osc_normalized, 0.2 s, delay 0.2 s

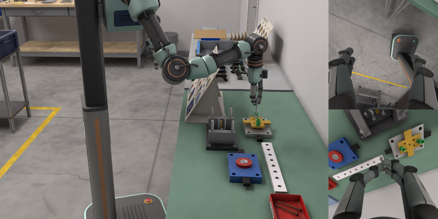R 504 -393 198, 10 2 -99, 63 77 8, 0, tips 0 -7 145, 12 6 145, -12 8 148. L 254 369 154, 0 0 -100, 0 -100 0, 126, tips 0 75 145, 12 -74 147, -12 -74 147. Base. Camera -177 -1666 783, 21 89 -40, 97 -24 -2

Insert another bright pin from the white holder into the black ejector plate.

[-0.201, 0.195, 0.013, -0.003, -0.028, 0.013, 1.00, 0.000, 0.000, 0.000, 0.000, 0.000, 0.000, 0.000, 0.000, 0.000, 0.000, 0.000, 0.000, 0.000, 0.000, 0.000, -1.00, 0.000, 0.000, 0.000, 0.000, 0.000, 0.000, 0.000, 0.000, 0.000, 0.000, 0.000, 0.000]
